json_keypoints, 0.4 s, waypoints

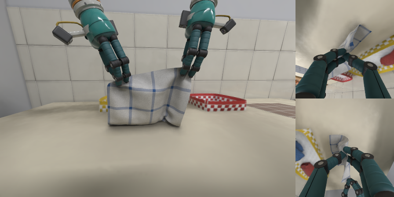R 458 -126 953, 1 16 -99, -100 7 0, 0, tips 0 -5 146, 12 4 147, -12 3 147. L 458 54 929, 14 -35 -93, 83 55 -8, 0, tips 0 5 143, 12 -5 145, -12 -4 145. Base. Head -3 12. Camera 185 -5 934, 98 -5 -21, -5 -100 0
{"right": {"points": [456.9, -145.7, 1070.9, 468.2, -126.8, 952.5, 448.2, -125.4, 952.5], "thumb": [0.0, -5.1, 145.7], "index": [11.5, 4.1, 147.2], "middle": [-11.5, 3.0, 147.1]}, "left": {"points": [441.4, 95.2, 1040.4, 466.4, 59.2, 928.2, 449.8, 48.2, 929.8], "thumb": [0.0, 4.8, 143.1], "index": [11.5, -4.8, 144.9], "middle": [-11.5, -4.2, 145.1]}, "base": [0.0, 0.0, 0.000], "head": [-0.051, 0.210]}

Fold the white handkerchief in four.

{"right": {"points": [433.7, -142.1, 1044.4, 444.5, -125.1, 925.7, 424.6, -123.8, 925.8], "thumb": [0.0, 15.4, 134.2], "index": [11.5, -12.5, 138.8], "middle": [-11.5, -12.6, 139.1]}, "left": {"points": [419.3, 92.0, 1015.4, 443.4, 61.4, 901.4, 427.3, 49.7, 902.9], "thumb": [0.0, -11.9, 133.7], "index": [11.5, 8.5, 138.4], "middle": [-11.5, 9.3, 138.5]}, "base": [0.1, 0.1, 0.000]}
